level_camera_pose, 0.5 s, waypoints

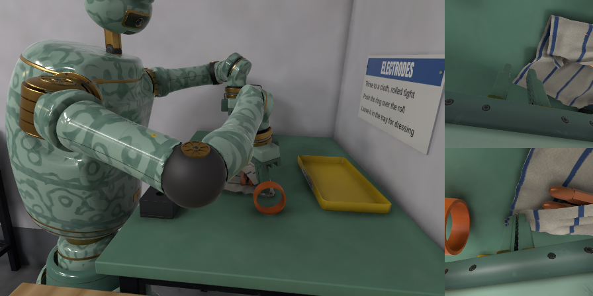R 111 304 660, 19 98 8, -35 -1 94, 2. L 46 241 921, 1 100 0, -2 0 -100, 26. Base. Camera 1184, 1 30 95, 100 -3 0
R528576415519598508465499594002 L512560480501600500498500400026 B500500500

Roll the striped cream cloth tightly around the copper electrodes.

R522570416515599503486499599004
